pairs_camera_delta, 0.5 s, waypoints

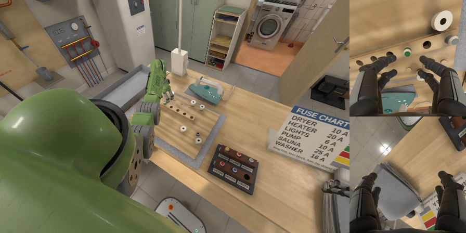R 592 321 461, 0 60 80, -29 -77 57, 126, tips 18 -74 147, 18 74 147, -18 74 147, -18 -74 147. L -58 -133 951, 12 53 84, -62 -62 48, 49, tips 18 32 147, 18 -32 147, -18 -32 147, -18 32 147. Base. Head 37 53. Camera 767, 0 -60 -80

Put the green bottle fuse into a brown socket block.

R: position x=+0 y=+0 z=+0 rotation rx=+0.0 ry=-0.1 rz=+0.0 ring ring_x=+0 ring_y=+0 ring_z=+0 | L: position x=+3 y=+18 z=+22 rotation rx=+0.5 ry=+0.0 rz=+0.0 grip=-32 thumb thumb_x=+0 thumb_y=-15 thumb_z=+0 index index_x=+0 index_y=+16 index_z=+0 middle middle_x=+0 middle_y=+16 middle_z=+0 ring ring_x=+0 ring_y=-17 ring_z=+0 | base forward=+0 left=+0 turn_left=+0.0 | head pan=-0.1 tilt=+0.0
